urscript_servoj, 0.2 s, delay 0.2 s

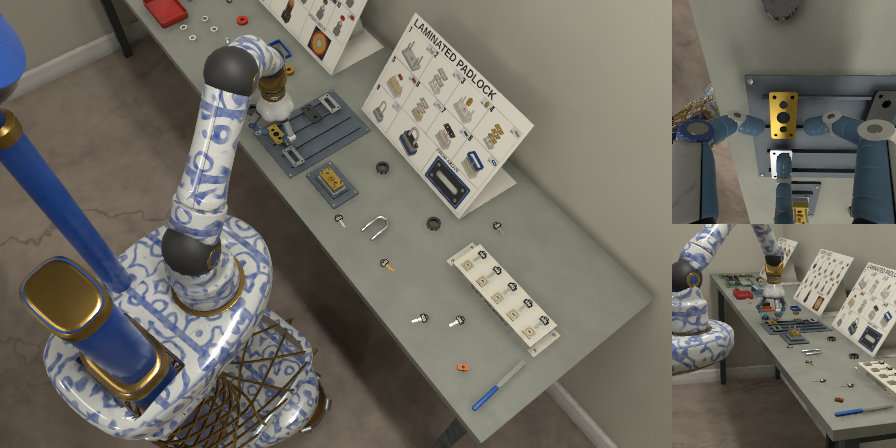R joints -12 38 14 102 -13 43 78, 492 182 34, -1 -1 -100, 70 -71 0, 46, tips 0 -31 133, 27 16 132, -26 15 132. Torso joints 540. Base. Camera -172 -545 1285, 38 31 -87, 62 -78 0
servoj([-0.2127, 0.6672, 0.2476, 1.7744, -0.2296, 0.7457, 1.3699])
rq_move(172)
set_thumb([0.000, -0.031, 0.133])
set_index([0.027, 0.016, 0.132])
set_middle([-0.026, 0.015, 0.132])
set_torso([0.540])
set_base([0.000, 0.000, 0.0000])

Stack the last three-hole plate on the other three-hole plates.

servoj([-0.2228, 0.7044, 0.2315, 1.7871, -0.2389, 0.6948, 1.3799])
set_base([0.000, 0.000, 0.0003])
